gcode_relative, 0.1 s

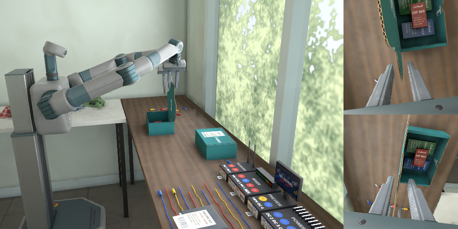R 745 -59 288, 1 34 -94, -100 5 1, 30. L 754 147 209, -2 -17 -99, -100 5 1, 30. Base. Camera 388 -1771 655, 19 94 -30, 98 -20 -1

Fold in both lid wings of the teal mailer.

T1 G91 G1 X0.1 Y-0.5 Z-0.6 A-0.3 B-0.3 C0.0 S0.2
T2 G91 G1 X0.3 Y0.0 Z-0.9 A0.0 B0.0 C0.0 S0.0
